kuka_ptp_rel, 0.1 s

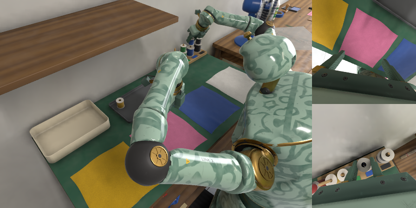R joints 147 67 -110 94 -132 97 -156, 657 -470 920, 48 -25 -84, -46 -89 1, 35. L joints 151 43 -95 119 164 -117 115, 453 165 949, 0 0 -100, 0 -100 0, 110. Torso joints 91. Base. Camera 229 608 1480, 38 -61 -69, -85 -53 0

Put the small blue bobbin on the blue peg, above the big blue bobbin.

R: PTP_REL {A1 -0.31, A2 0.10, A3 0.00, A4 0.16, A5 -0.06, A6 -0.31, A7 0.30}
R: GRIP(31.5)
